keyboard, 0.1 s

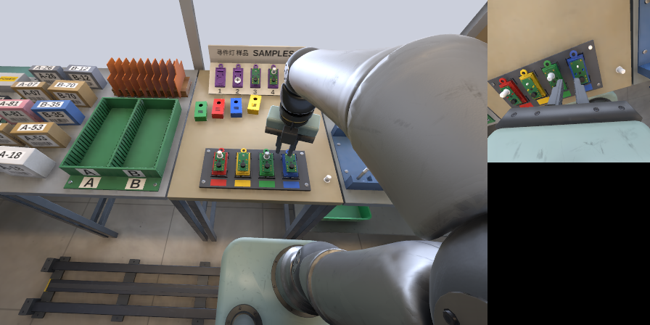R 108 430 318, 0 100 0, 96 0 -29, 21. Camera 513, 0 84 54, 100 0 0

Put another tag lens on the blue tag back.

> d22 f1 s8
